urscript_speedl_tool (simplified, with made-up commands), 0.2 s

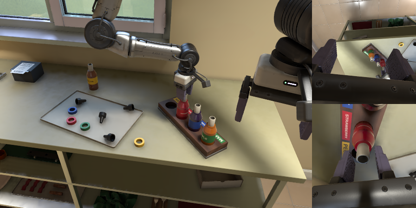R 131 558 816, 0 100 0, -60 0 -80, 39. L 206 260 309, 0 100 0, -92 0 40, 94. Base. Camera 718, 1 60 80, 100 -2 0

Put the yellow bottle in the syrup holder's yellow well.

right: speedl(in_tool([-0.142, 0.013, -0.094, 0.00, 0.00, -0.17]), a=5)
right: rq_move(148)
left: speedl(in_tool([0.000, 0.000, 0.000, 0.00, 0.00, 0.00]), a=5)
left: rq_move(0)
set_base([0.000, 0.000, 0.00])
